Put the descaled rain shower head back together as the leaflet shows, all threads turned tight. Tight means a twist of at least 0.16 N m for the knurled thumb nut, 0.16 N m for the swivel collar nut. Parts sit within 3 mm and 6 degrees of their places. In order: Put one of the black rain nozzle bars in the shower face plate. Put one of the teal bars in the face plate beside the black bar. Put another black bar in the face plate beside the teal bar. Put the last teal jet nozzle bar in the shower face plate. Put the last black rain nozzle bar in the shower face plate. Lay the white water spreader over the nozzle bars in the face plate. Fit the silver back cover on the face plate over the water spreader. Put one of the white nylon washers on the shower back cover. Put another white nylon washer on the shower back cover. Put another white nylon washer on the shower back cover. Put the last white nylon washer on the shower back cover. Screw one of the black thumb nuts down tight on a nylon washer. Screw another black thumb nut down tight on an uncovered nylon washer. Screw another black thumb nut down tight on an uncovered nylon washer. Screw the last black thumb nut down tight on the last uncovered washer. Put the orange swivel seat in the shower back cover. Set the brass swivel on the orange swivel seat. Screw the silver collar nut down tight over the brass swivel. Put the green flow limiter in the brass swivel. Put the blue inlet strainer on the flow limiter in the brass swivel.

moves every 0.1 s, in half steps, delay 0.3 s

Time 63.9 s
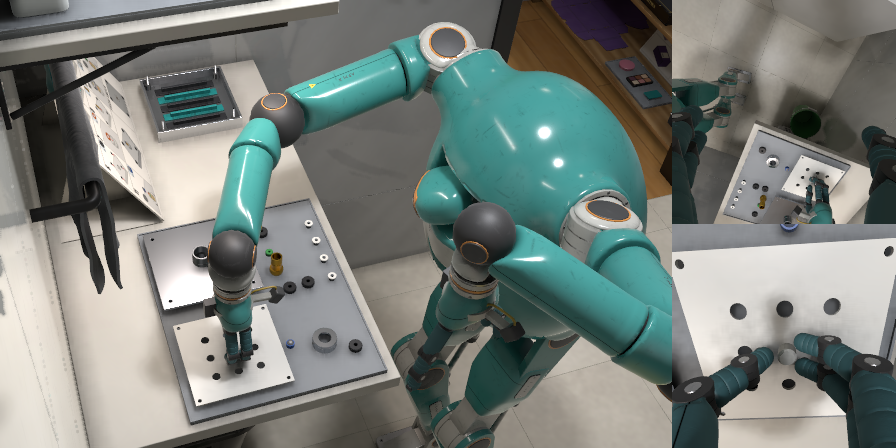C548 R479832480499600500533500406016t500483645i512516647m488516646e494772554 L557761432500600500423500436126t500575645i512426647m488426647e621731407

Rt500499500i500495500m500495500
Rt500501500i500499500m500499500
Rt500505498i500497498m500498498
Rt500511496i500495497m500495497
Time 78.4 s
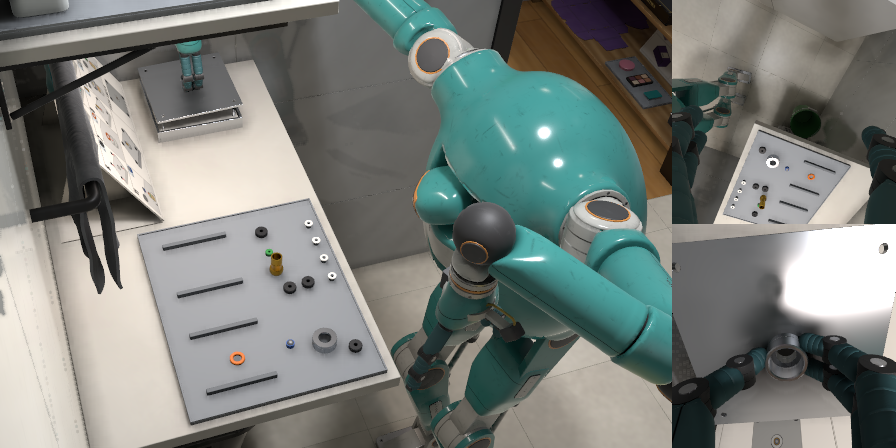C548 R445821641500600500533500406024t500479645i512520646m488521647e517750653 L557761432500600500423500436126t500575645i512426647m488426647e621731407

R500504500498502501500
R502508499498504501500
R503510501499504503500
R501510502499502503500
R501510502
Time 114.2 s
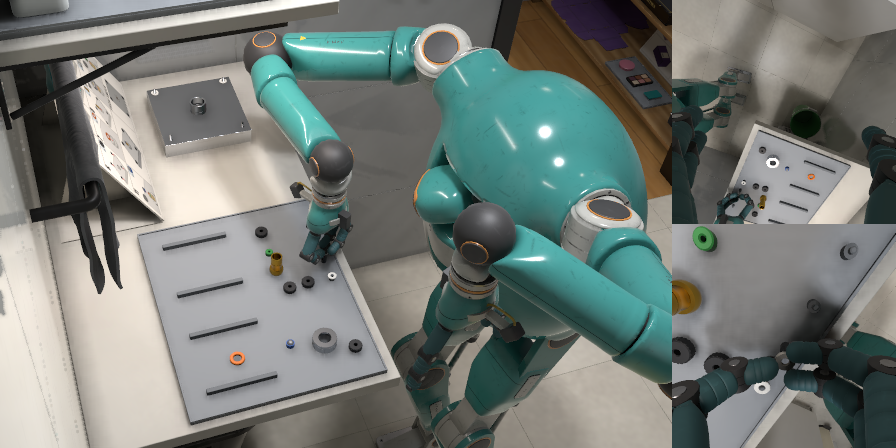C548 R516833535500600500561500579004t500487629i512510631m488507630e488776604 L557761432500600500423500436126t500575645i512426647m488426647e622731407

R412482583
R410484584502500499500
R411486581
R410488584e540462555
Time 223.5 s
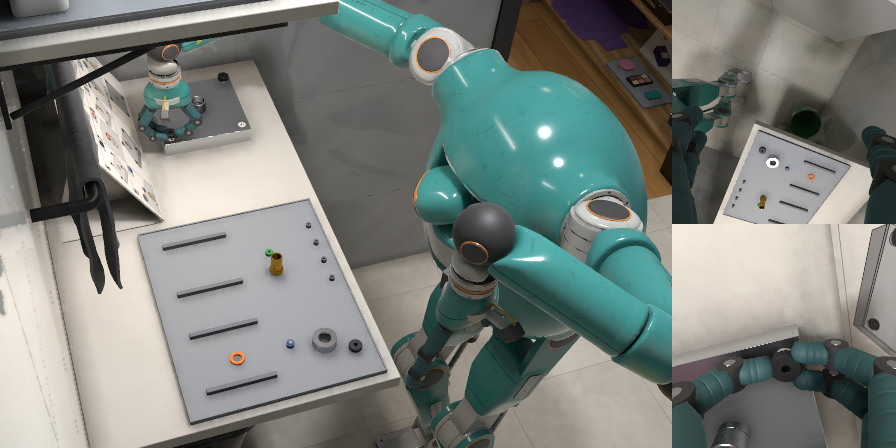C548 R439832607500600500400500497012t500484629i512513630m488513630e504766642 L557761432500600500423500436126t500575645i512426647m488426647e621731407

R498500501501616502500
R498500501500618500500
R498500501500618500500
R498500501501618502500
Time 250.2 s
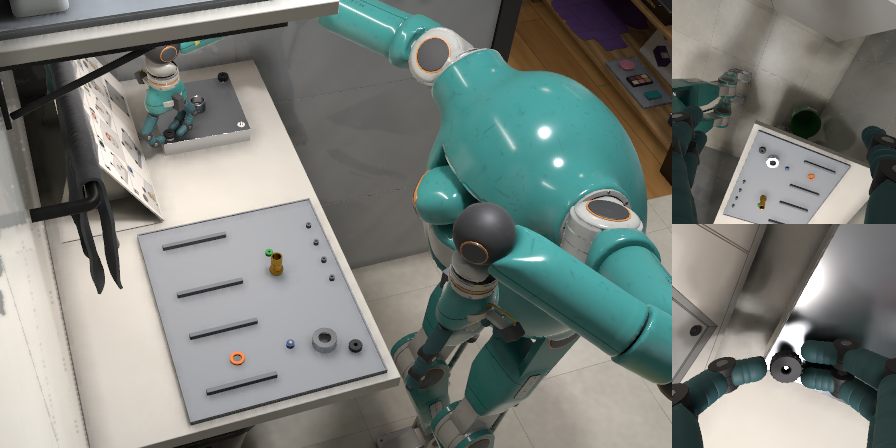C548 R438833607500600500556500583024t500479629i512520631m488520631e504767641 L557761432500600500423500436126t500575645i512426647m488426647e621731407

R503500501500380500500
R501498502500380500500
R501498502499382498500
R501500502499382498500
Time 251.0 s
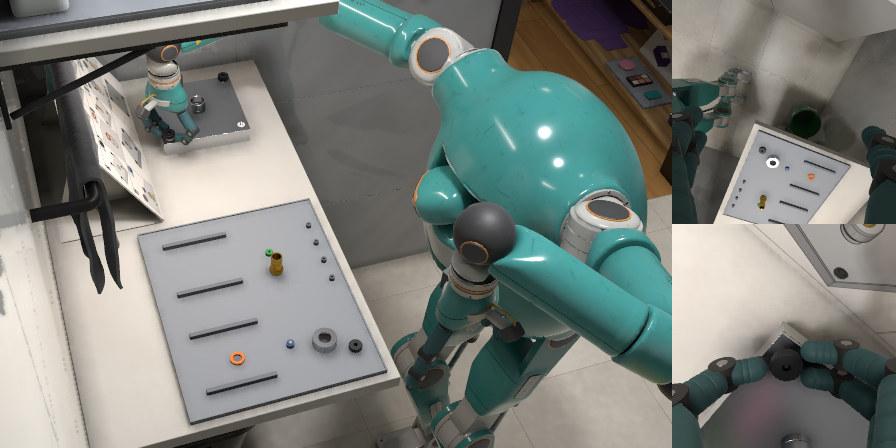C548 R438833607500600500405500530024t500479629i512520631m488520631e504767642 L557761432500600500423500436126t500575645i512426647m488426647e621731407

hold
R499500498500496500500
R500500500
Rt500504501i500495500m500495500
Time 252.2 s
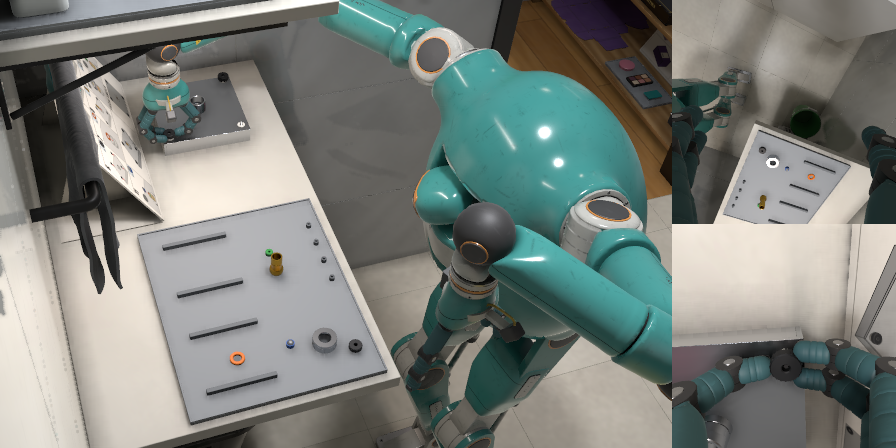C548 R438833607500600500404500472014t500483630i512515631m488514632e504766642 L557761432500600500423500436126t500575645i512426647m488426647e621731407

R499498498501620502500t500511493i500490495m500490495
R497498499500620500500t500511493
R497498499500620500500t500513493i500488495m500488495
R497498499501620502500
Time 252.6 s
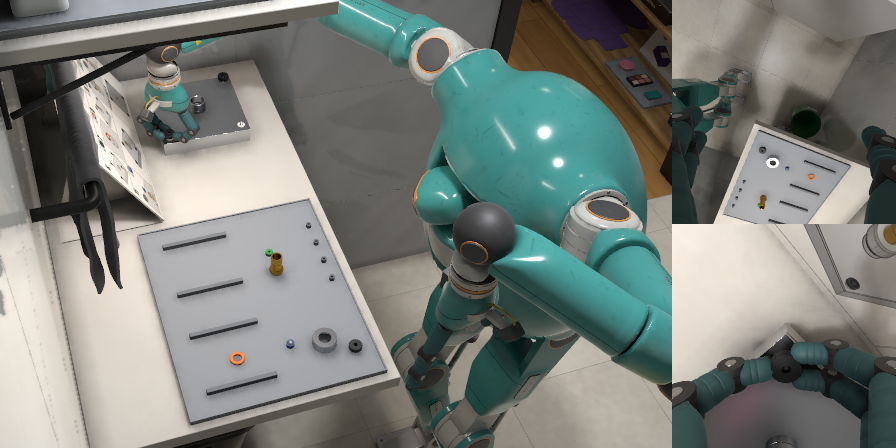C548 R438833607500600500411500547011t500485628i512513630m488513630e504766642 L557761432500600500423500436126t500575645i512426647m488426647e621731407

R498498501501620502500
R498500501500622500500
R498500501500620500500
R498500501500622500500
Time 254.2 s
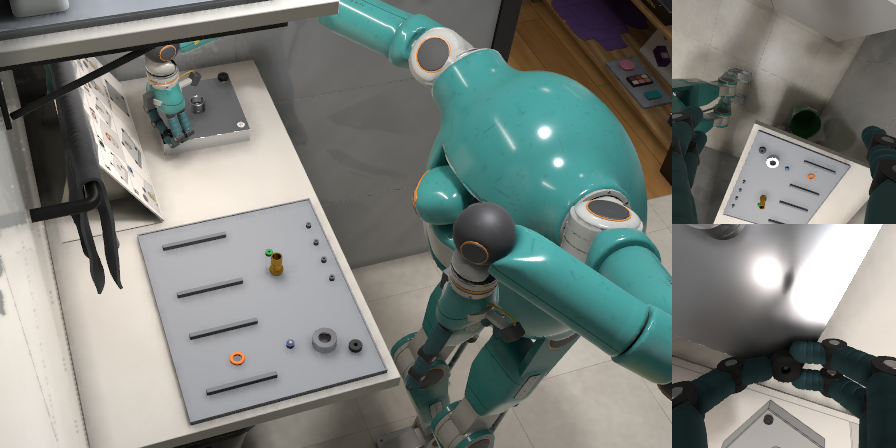C548 R437833607500600500562500422010t500485629i512512630m488512631e504766641 L557761432500600500423500436126t500575645i512426647m488426647e622731407

R503500501500622500500
R502500499500614500500
R500500500500574500500
hold
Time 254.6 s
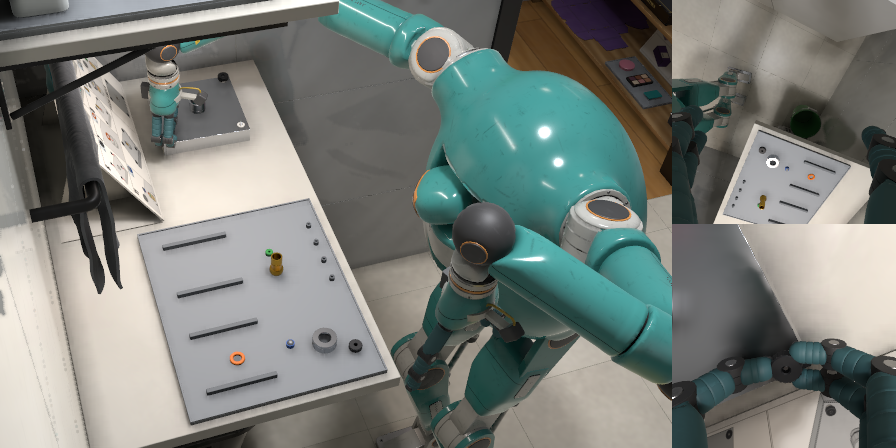C548 R438833608500600500469500405010t500485629i512512630m488513631e504766642 L557761432500600500423500436126t500575645i512426647m488426647e621731407

R500500500500482500500
hold
hold
hold
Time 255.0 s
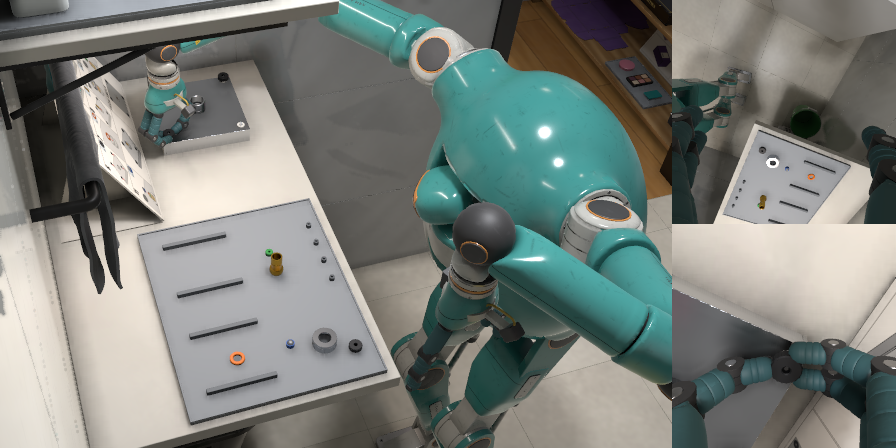C548 R438833608500600500432500427011t500485629i512512630m488513631e504766642 L557761432500600500423500436126t500575645i512426647m488426647e621731407

hold
Rt500507496i500495497m500493496
R500500500500500500500t500501500i500499500m500499500
Rt500498500i500501500m500501500
Rt500497500i500502500m500502500
Rt500497499i500503499m500503499
R500498500t500495500i500506500m500506500
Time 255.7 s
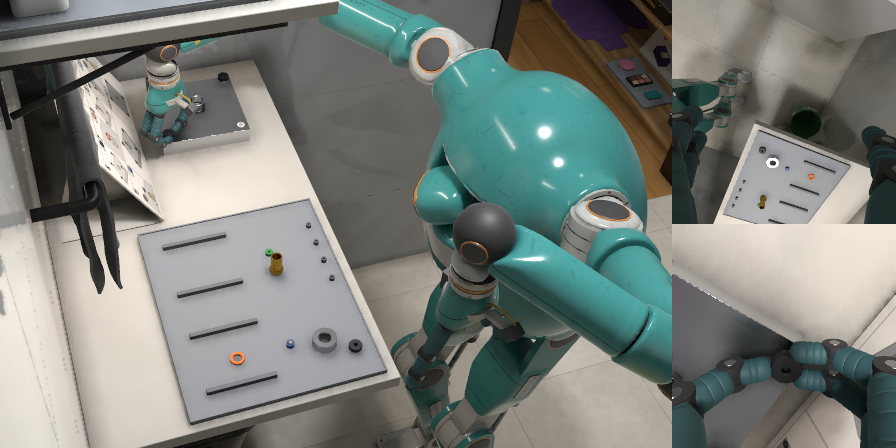C548 R438833608500600500440500420012t500484629i512513631m488514631e504766641 L557761432500600500423500436126t500575645i512426647m488426647e621731407

R500484500t500497500i500507500m500506500
R503468497500498500500m500504500
R520462473500478500500i500502500m500501500
R539468446500452500500
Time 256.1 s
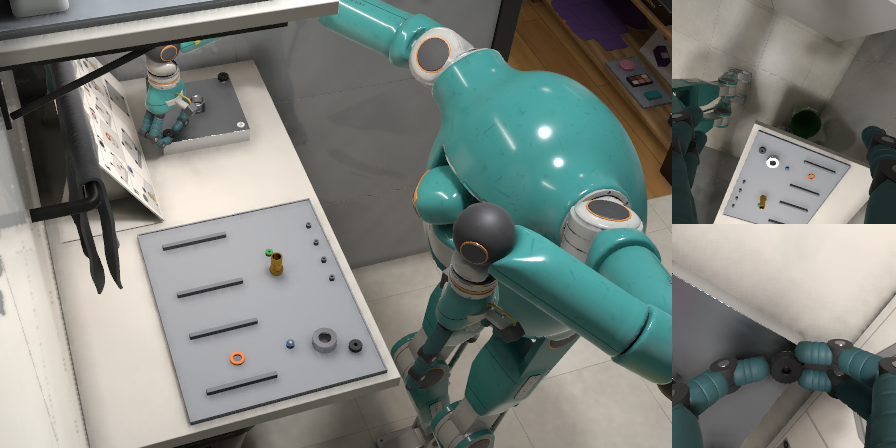C548 R438832608500600500440500420023t500479629i512518630m488519631e504766642 L557761432500600500423500436126t500575645i512426647m488426647e621731407

R559478424500428500500m500499500
R567488412499414498500
R571492406499408498500
R571494404499408498500
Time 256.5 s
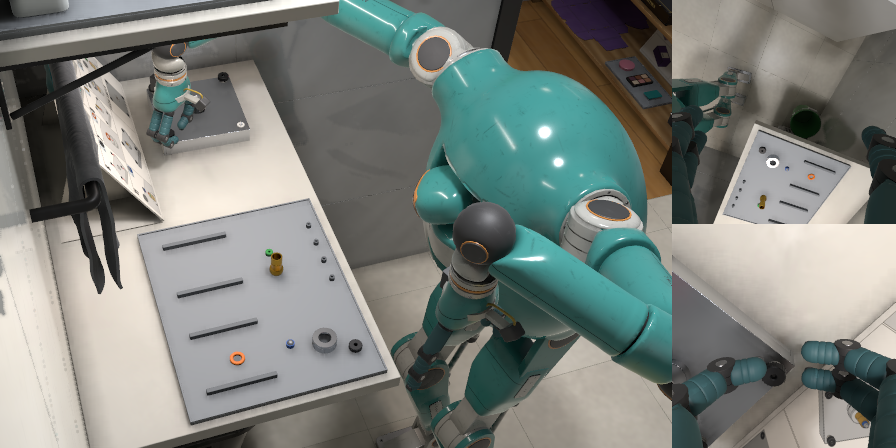C548 R444826600500600500460500408025t500478629i512521630m488521631e505763643 L557761432500600500423500436126t500575645i512426647m488426647e621731407

R571496406499408498500t500501500
R573500406499406498500
R571500406499408498500
R571500404499408498500
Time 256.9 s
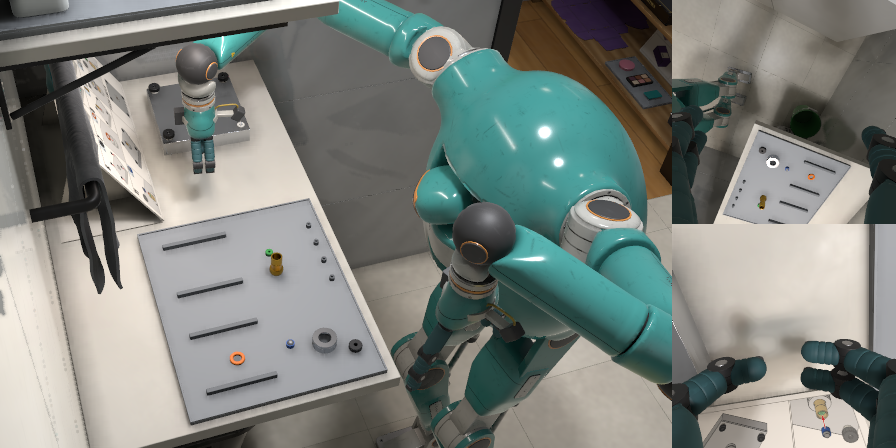C548 R459824580500600500527500404025t500478629i512521630m488520631e503763641 L557761432500600500423500436126t500575645i512426647m488426647e621731407

R571502404499408498500
R571504404500406500500
R571502406500408500500e466518423
R573502406499406498500
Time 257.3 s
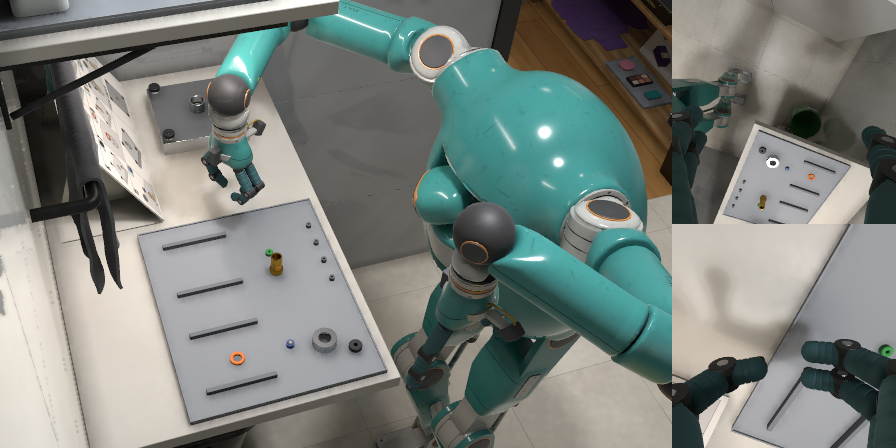C548 R474824559500600500583500444024t500479629i512521630m488520631e498768632 L557761432500600500423500436126t500575645i512426647m488426647e621731407

R569502407499408498500
R569506407499408498500
R571504404500408500500
R572506404500406500500
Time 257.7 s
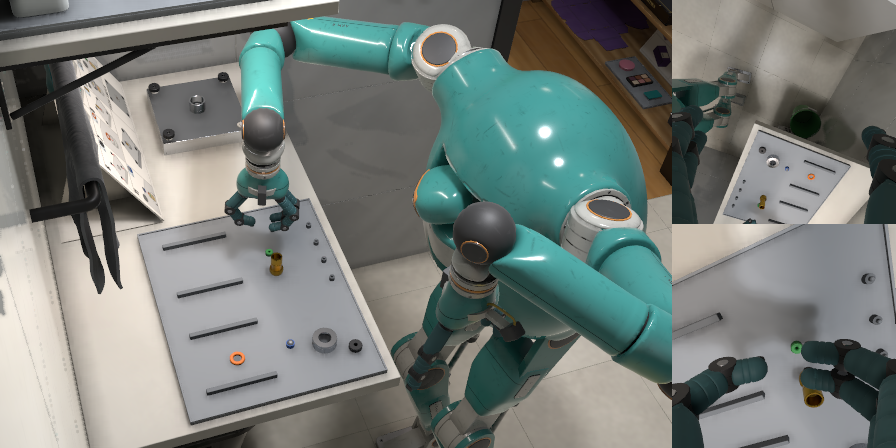C548 R490824539500600500599500510024t500479629i512521630m488520631e490773616 L557761432500600500423500436126t500575645i512426647m488426647e622731407

R571506406500406500500
R571508406499408498500
R569508407499408498500
R571510406500406500500
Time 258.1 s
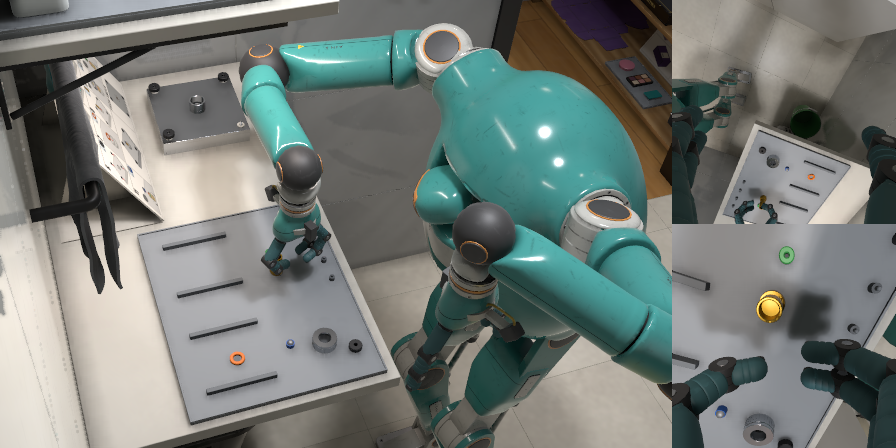C548 R505826519500600501570500572024t500479629i512521630m488520631e486776593 L557761432500600500423500436126t500575645i512426647m488426647e621731407

R569514407498408501500
R567518412497414499500
R553522431499440498500
R533522453500468500500
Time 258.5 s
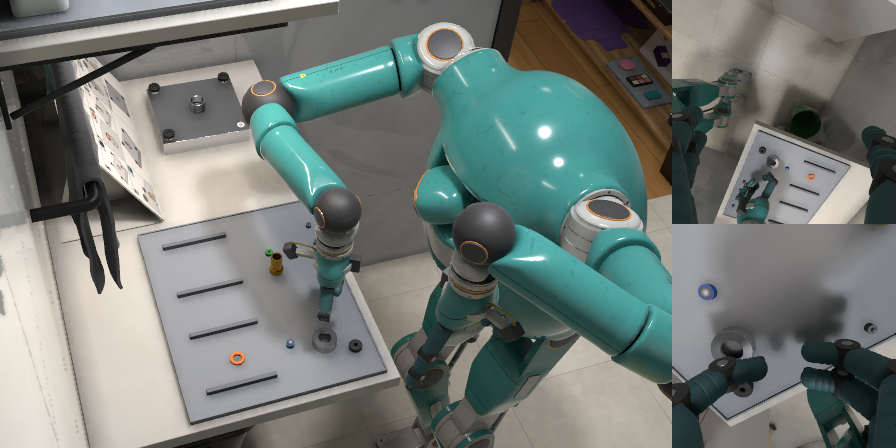C548 R521828498499600501508499600024t500479629i512521630m488520631e489777569 L557761432500600500423500436126t500575645i512426647m488426647e621731407

R517514476498488501500
hold
hold
hold
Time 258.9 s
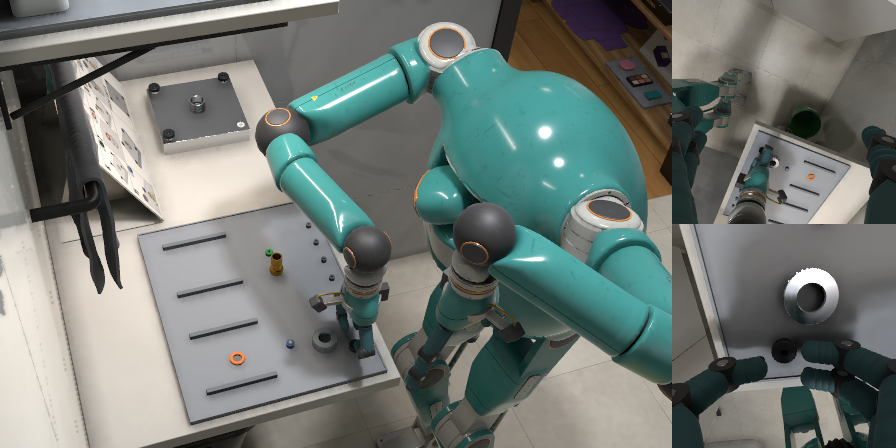C548 R531832485500600500469499595024t500479629i512521630m488520631e497778551 L557761432500600500423500436126t500575645i512426647m488426647e621731407

R501516504
R502530506
R501534504
R501528502
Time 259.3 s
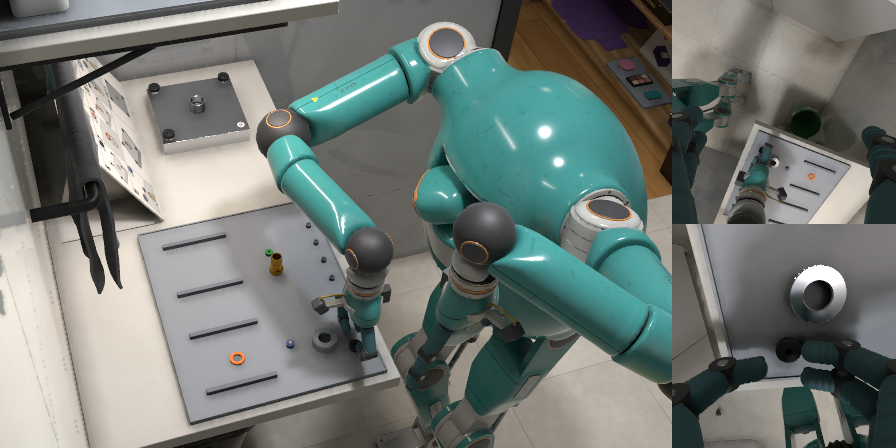C548 R531833485500600500470500595024t500479629i512521630m488520631e496779551 L557761432500600500423500436126t500575645i512426647m488426647e622731407

R500518500
R500506500
hold
hold
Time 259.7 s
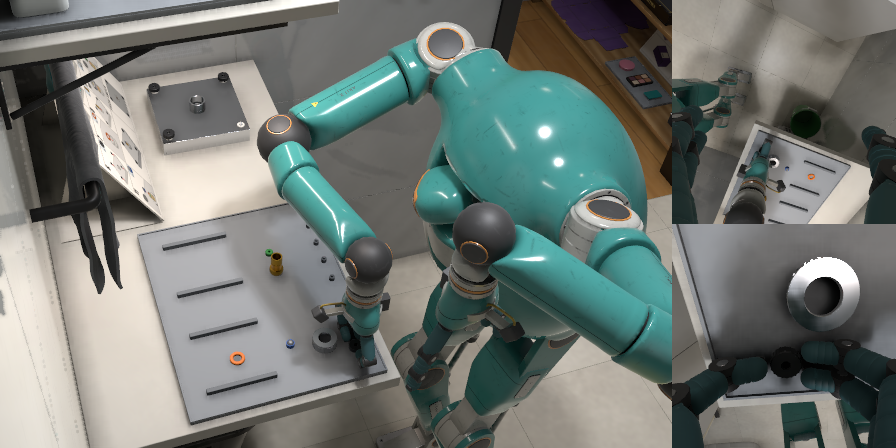C548 R531839486500600500470500595024t500479629i512521630m488520631e497782552 L557761432500600500423500436126t500575645i512426647m488426647e622731407

Rt500504500i500496500m500496500
Rm500495500
Rt500504500i500495500m500495500
Rt500503500i500495500m500495500
Rt500500501i500495500m500495500
Rt500499500i500500499m500499500
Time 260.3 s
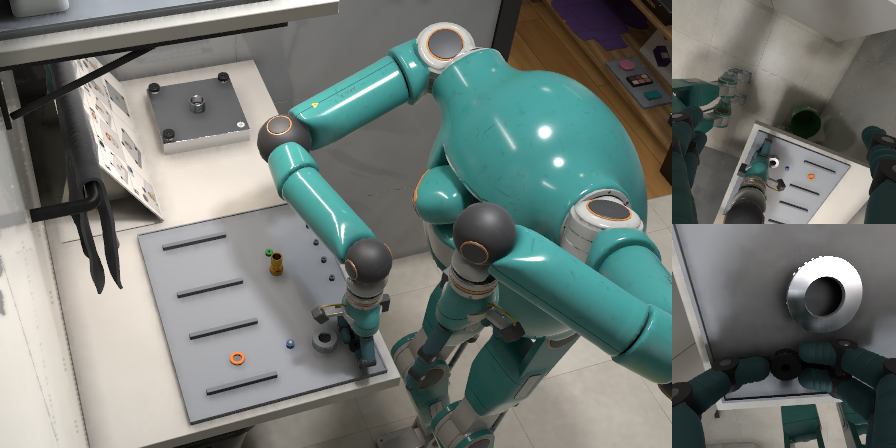C548 R531839486500600500470500595018t500482629i512518630m488517631e497782552 L557761432500600500423500436126t500575645i512426647m488426647e622731407

Rt500501498i500499499m500499498
Rt500505497i500498499m500497498
R500498500t500506496i500496498m500496497
R500486500t500505497m500496498
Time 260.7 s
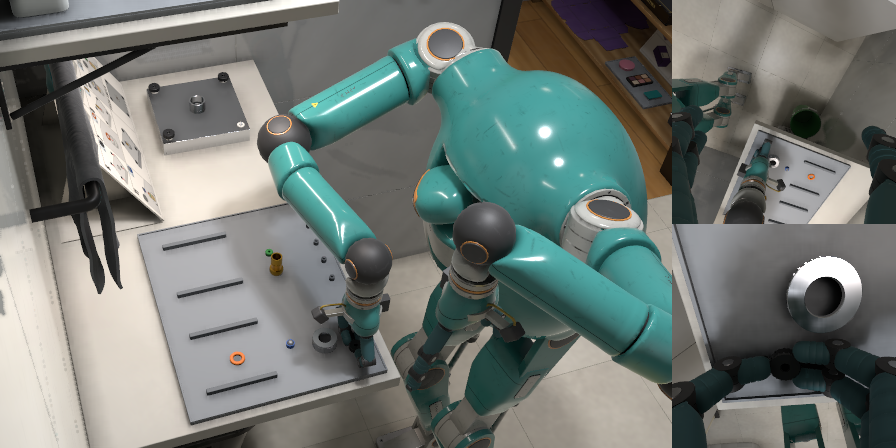C548 R531839486500600500470500595015t500482630i512515631m488513631e497782552 L557761432500600500423500436126t500575645i512426647m488426647e622731407

R497472503499498498500t500505498i500495498m500495498
R488456526499488498500
R478448554500476500500
R465454582502468499500
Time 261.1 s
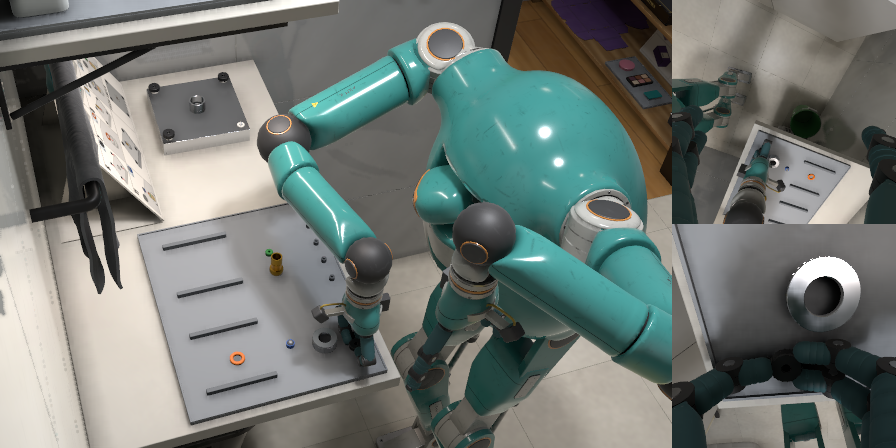C548 R531838486500600500470500595013t500484628i512515630m488513630e497781552 L557761432500600500423500436126t500575645i512426647m488426647e622731407

R454466603502462499500
R449476614502458499500
R452482615502456499500
R452486615502456499500
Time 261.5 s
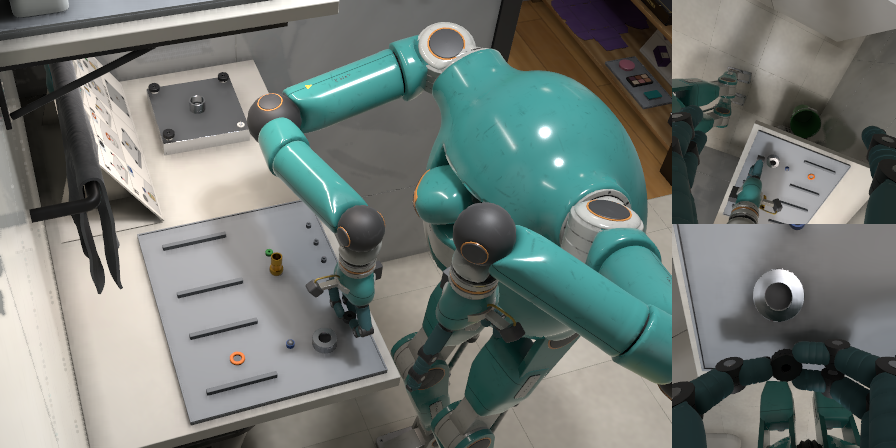C548 R527828496500600499456501590012t500484628i512514630m488513630e491776562 L557761432500600500423500436126t500575645i512426647m488426647e622731407

R452490615502458499500
R450492616502458499500
R450494616502458499500
R450496616500458500500
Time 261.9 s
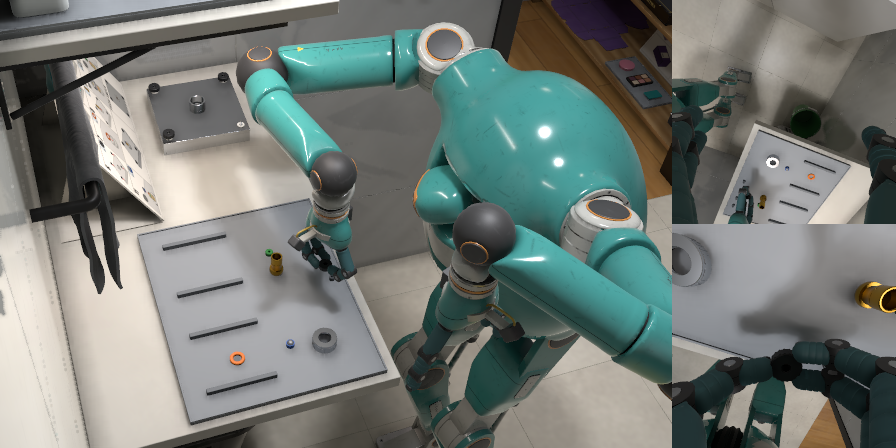C548 R516824521500600500430500571012t500484628i512514630m488513630e486771589 L557761432500600500423500436126t500575645i512426647m488426647e622731407

R450496616500456500500
R451496613502456499500
R449498614502458499500
R450498616502458499500
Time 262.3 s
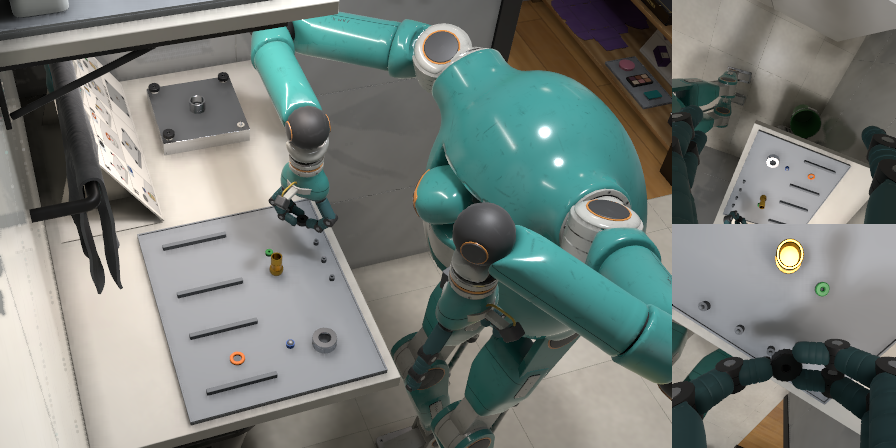C548 R504823549500600499410500543012t500484628i512514630m488513630e494764626 L557761432500600500423500436126t500575645i512426647m488426647e622731407

R450498616500456500500
R452500615500456500500
R449502614500458500500
R450504616502458499500
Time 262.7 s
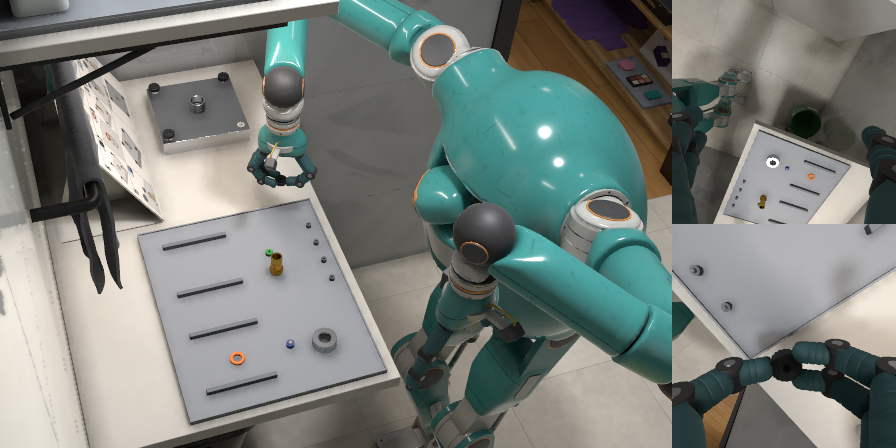C548 R493822573501600500401500513012t500484628i512514630m488513630e511752648 L557761432500600500423500436126t500575645i512426647m488426647e622731407

R450504616503456501500
R451508613501456502500
R453512608500458500500
R463518587500470500500
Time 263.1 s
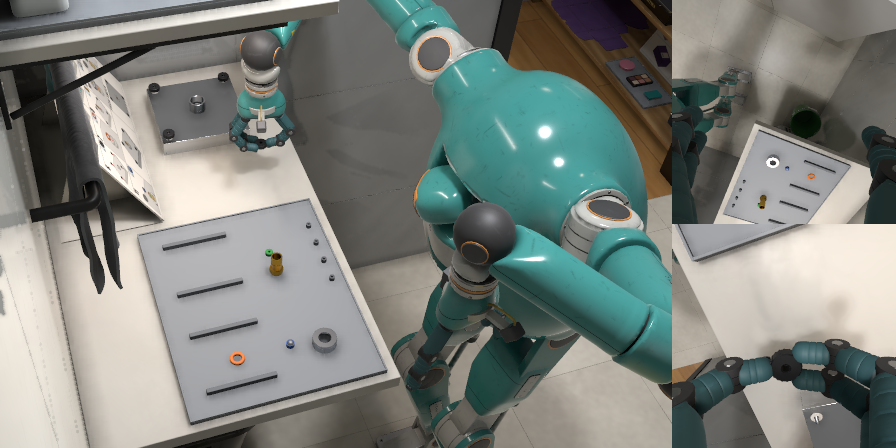C548 R484823595501600500401501486012t500484628i512514630m488513630e523743655 L557761432500600500423500436126t500575645i512426647m488426647e622731407

R474522561500482500500
R486516531
R495506508
hold
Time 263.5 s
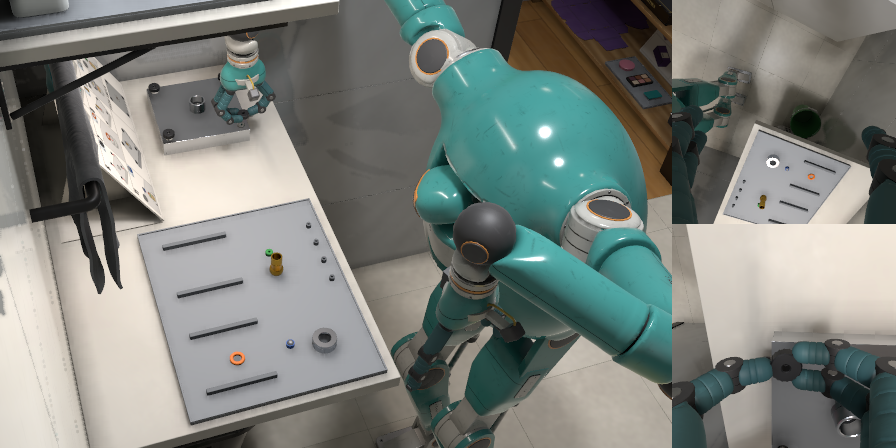C548 R474825617500600500409500459012t500484628i512514630m488513630e530737657 L557761432500600500423500436126t500575645i512426647m488426647e622731407

hold
hold
hold
hold
R499500498
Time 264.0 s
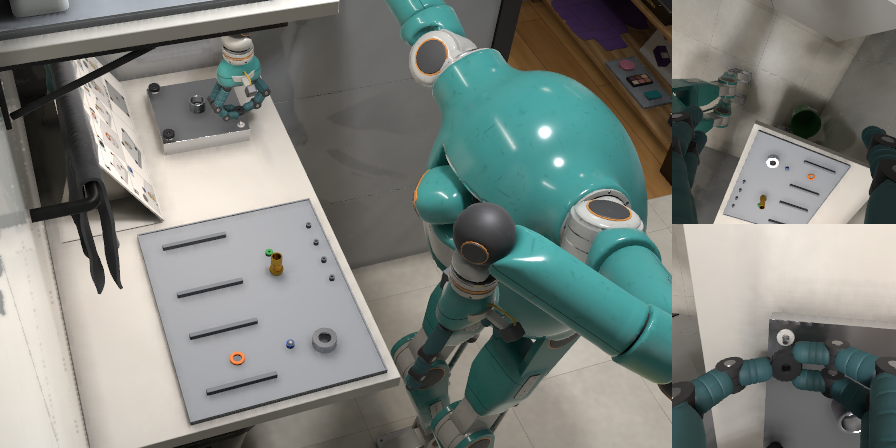C548 R472827621500600500410500456012t500484628i512514630m488513630e530737657 L557761432500600500423500436126t500575645i512426647m488426647e622731407

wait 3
R501502497
R502504495
R503506492
R503506492
R502508493i500495497
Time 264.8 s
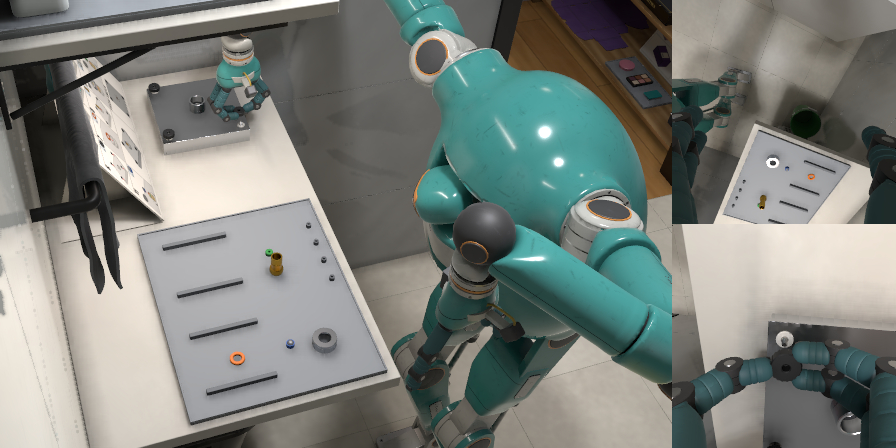C548 R472828621500600500410500456012t500484628i512514630m488513630e530738657 L557761432500600500423500436126t500575645i512426647m488426647e622731407

R502508495
R502508495
R501508497
R500510500
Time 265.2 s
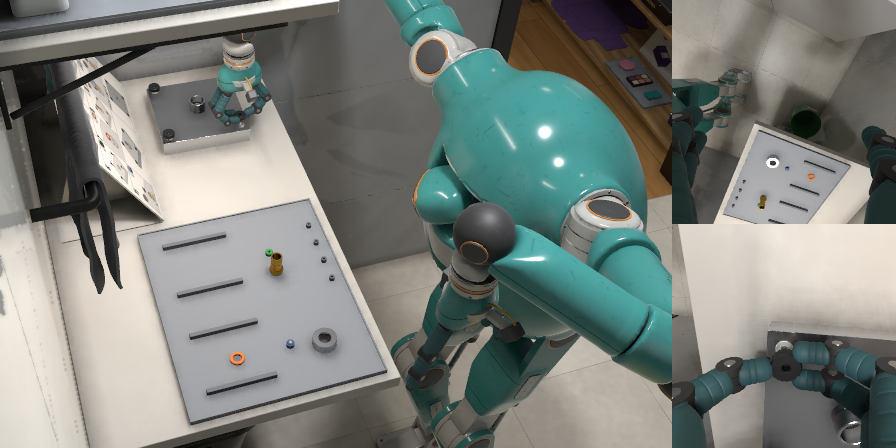C548 R473829619500600500410500456012t500484628i512514630m488513630e529739657 L557761432500600500423500436126t500575645i512426647m488426647e622731407

R500512500
R500510500
R500500500
hold
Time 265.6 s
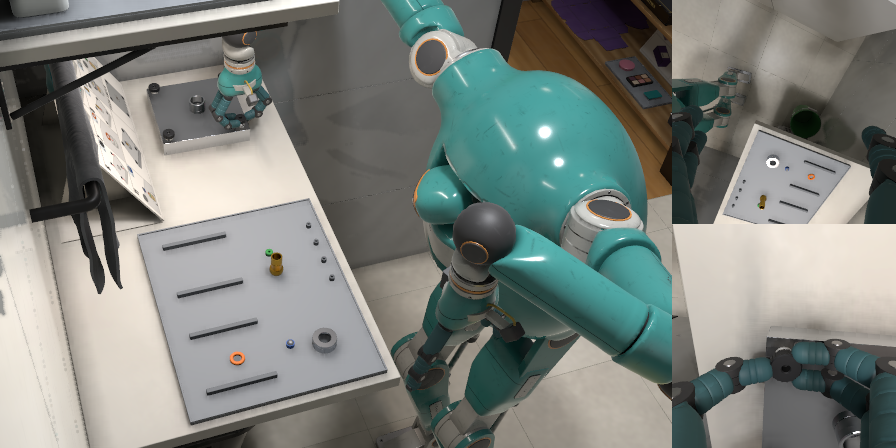C548 R473831619500600500410500456012t500484628i512514629m488513630e528739657 L557761432500600500423500436126t500575645i512426647m488426647e622731407

hold
hold
hold
hold
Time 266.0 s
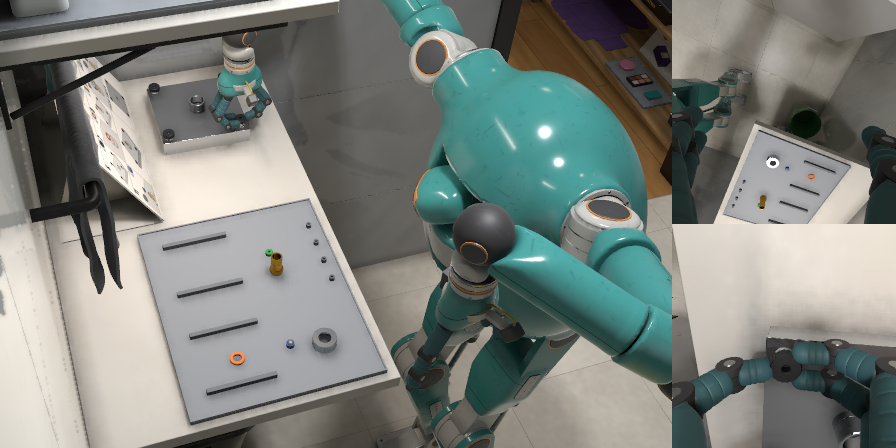C548 R473831619500600500410500456012t500484628i512514629m488513630e528739657 L557761432500600500423500436126t500575645i512426647m488426647e622731407

hold
R499502503
R500502500
hold
R502502499
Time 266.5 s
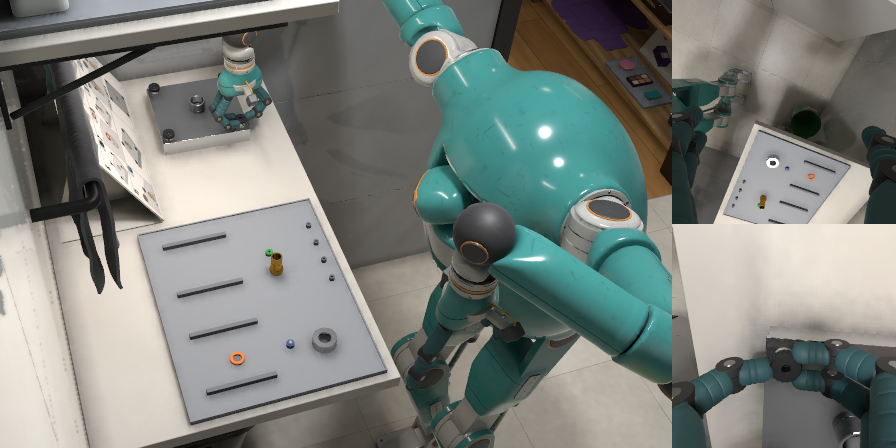C548 R473831619500600500410500456012t500484628i512514629m488513630e528739657 L557761432500600500423500436126t500575645i512426647m488426647e622731407

R503502501
hold
R503502501
R503502503
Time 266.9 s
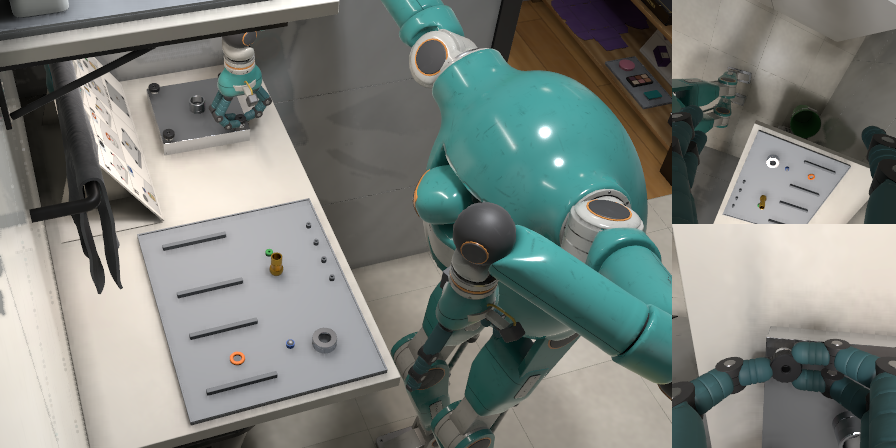C548 R473831619500600500410500456012t500484628i512514629m488513630e528739657 L557761432500600500423500436126t500575645i512426647m488426647e622731407

R501502504
hold
R499502503
hold
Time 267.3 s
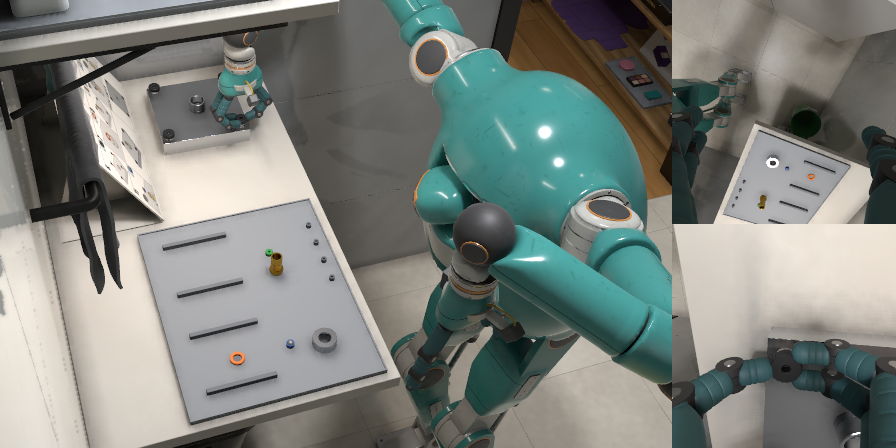C548 R473831619500600500410500456012t500484628i512514629m488513630e528739657 L557761432500600500423500436126t500575645i512426647m488426647e622731407

R498500501
R498500501
R497500499
hold
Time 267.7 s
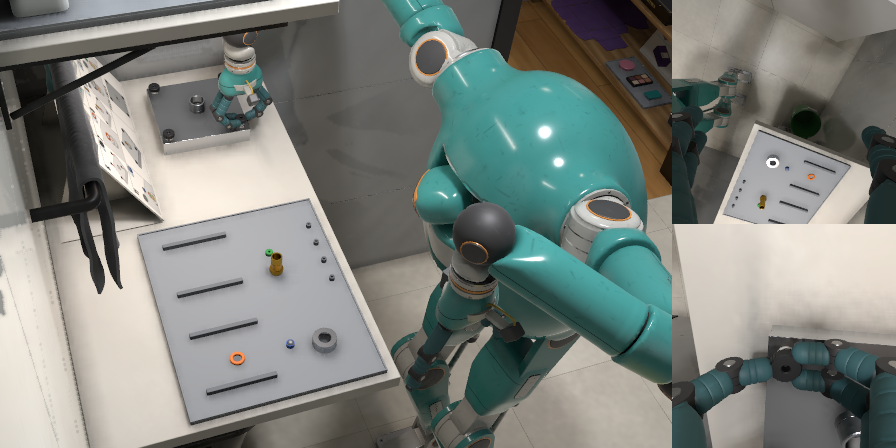C548 R473831619500600500410500456012t500484628i512514629m488513630e528739657 L557761432500600500423500436126t500575645i512426647m488426647e622731407

R499500498
hold
R502500499
hold
